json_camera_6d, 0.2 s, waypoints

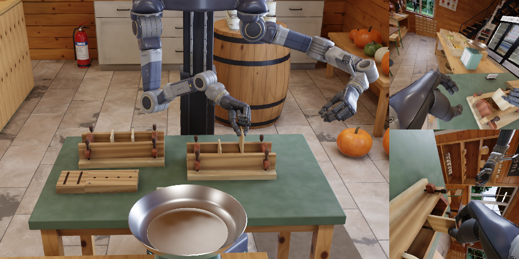R 165 11 1721, 6 92 -38, 100 -6 1, 0, tips 15 40 124, 16 56 125, 7 44 67, -10 41 59, -22 41 54. L 451 -54 1694, -79 56 25, -3 -44 90, 31, tips 15 -24 125, 24 -69 125, 6 -70 125, -10 -40 66, -21 -40 59. Base. Camera 895, 0 -90 -43
{"right": {"position": [0.165, 0.011, 1.721], "rotation": [0.016, 0.377, 0.926, 0.998, -0.061, 0.007], "gripper": 0.000, "thumb": [0.015, 0.040, 0.124], "index": [0.016, 0.056, 0.125], "middle": [0.007, 0.044, 0.067], "ring": [-0.010, 0.041, 0.059], "little": [-0.022, 0.041, 0.054]}, "left": {"position": [0.451, -0.054, 1.694], "rotation": [-0.616, -0.701, -0.359, -0.025, -0.438, 0.899], "gripper": 0.031, "thumb": [0.015, -0.024, 0.125], "index": [0.024, -0.069, 0.125], "middle": [0.006, -0.070, 0.125], "ring": [-0.010, -0.040, 0.066], "little": [-0.021, -0.040, 0.059]}, "base": [0.000, 0.000, 0.000]}

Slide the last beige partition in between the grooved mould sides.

{"right": {"position": [0.165, 0.025, 1.728], "rotation": [0.016, 0.377, 0.926, 0.998, -0.061, 0.008], "gripper": 0.001, "thumb": [0.015, 0.046, 0.123], "index": [0.017, 0.050, 0.123], "middle": [0.007, 0.044, 0.067], "ring": [-0.011, 0.041, 0.059], "little": [-0.021, 0.041, 0.054]}, "left": {"position": [0.451, -0.054, 1.694], "rotation": [-0.616, -0.701, -0.360, -0.025, -0.439, 0.898], "gripper": 0.031, "thumb": [0.015, -0.024, 0.125], "index": [0.023, -0.070, 0.125], "middle": [0.007, -0.070, 0.125], "ring": [-0.010, -0.040, 0.066], "little": [-0.021, -0.040, 0.059]}, "base": [0.000, 0.000, 0.000]}
